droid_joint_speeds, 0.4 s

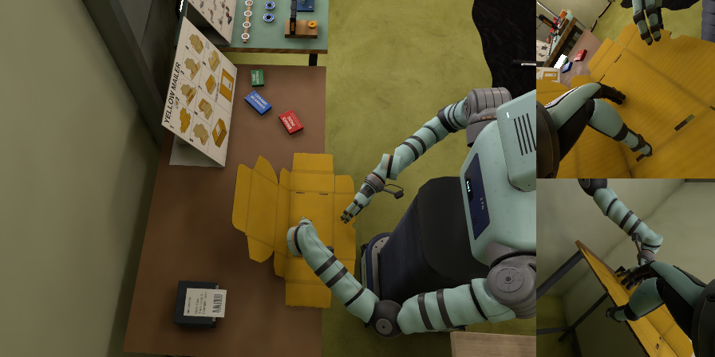R joints 0 30 -34 123 35 -22 -2, 374 -44 845, 46 48 -75, 52 54 67, 47, tips 14 9 105, 18 68 106, 4 69 105. L joints 58 22 -42 74 97 -95 -18, 513 32 844, 2 18 -98, 3 98 18, 81, tips 13 11 103, 18 -89 104, 4 -88 106. Torso joints 252. Base. Camera 556 455 2183, 5 -42 -90, -100 -4 -4

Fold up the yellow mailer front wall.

[-0.06, -0.63, 0.33, 0.19, -0.33, -0.68, 0.30, 0.56, -0.002, 0.003, 0.000, 0.000, 0.000, 0.000, 0.000, 0.000, 0.000, 0.00, 0.00, 0.00, -0.01, 0.00, 0.00, 0.00, 0.00, 0.000, 0.000, 0.000, 0.000, 0.000, 0.000, 0.000, -0.002, -0.001, 0.000, 0.000, 0.000, 0.000]
